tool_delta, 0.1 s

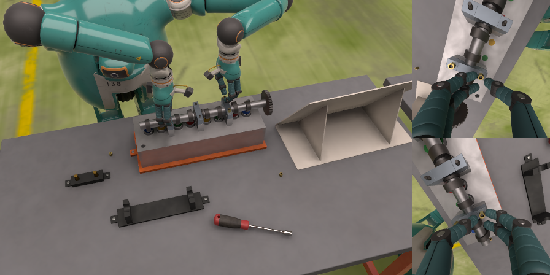R -125 816 728, 0 100 -1, -12 -1 -99, 10, tips 0 -14 145, 12 15 147, -12 12 146. L 56 817 828, -1 100 1, -54 -1 84, 9, tips 0 13 145, 12 -15 146, -12 -10 146. Base. Camera 991, -1 78 62, 100 1 0

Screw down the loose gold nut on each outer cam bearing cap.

R501503500500500443502t500499500i500500501m500503501 L502502500500501443503t500502501i500501500m500496501 B500500500
